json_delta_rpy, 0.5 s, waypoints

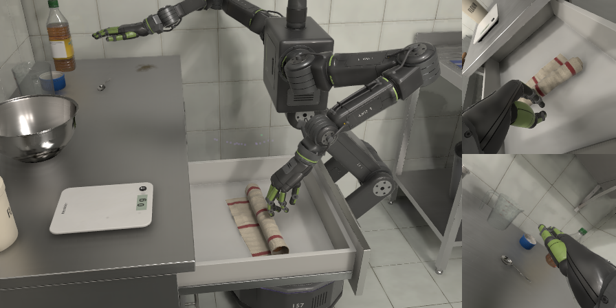R 615 -221 1032, 47 -2 -88, 88 -1 47, 29, tips 56 104 74, 27 143 97, 4 153 102, -18 145 97, -40 123 85. L 126 482 835, -18 -1 -98, -98 -10 18, 16, tips 15 -39 124, 21 -59 126, 4 -80 125, -12 -103 121, -28 -67 109. Base. Camera 379 1450 1572, -9 -86 -51, -99 10 -1

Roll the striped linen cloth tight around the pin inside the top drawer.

{"right": {"position": {"x": 0.3, "y": 0.2, "z": 0.6}, "rotation": {"roll": 0.1, "pitch": 0.0, "yaw": -0.5}, "grip": 0.31, "thumb": {"thumb_x": 0.3, "thumb_y": -0.1, "thumb_z": 0.0}, "index": {"index_x": -0.5, "index_y": -0.4, "index_z": 0.5}, "middle": {"middle_x": 0.0, "middle_y": -0.3, "middle_z": 0.3}, "ring": {"ring_x": 0.0, "ring_y": 0.7, "ring_z": -0.2}, "little": {"little_x": 0.1, "little_y": -0.1, "little_z": 0.4}}, "left": {"position": {"x": 0.0, "y": 0.0, "z": -14.0}, "rotation": {"roll": -0.1, "pitch": 0.0, "yaw": -1.0}, "thumb": {"thumb_x": -0.1, "thumb_y": -0.1, "thumb_z": 0.0}, "index": {"index_x": 0.0, "index_y": 0.1, "index_z": 0.0}, "middle": {"middle_x": 0.0, "middle_y": -0.1, "middle_z": 0.0}, "ring": {"ring_x": 0.2, "ring_y": 0.1, "ring_z": 0.3}, "little": {"little_x": -0.1, "little_y": 0.1, "little_z": 0.0}}, "base": {"forward": 0.1, "left": 0.0, "turn_left": 0.0}}
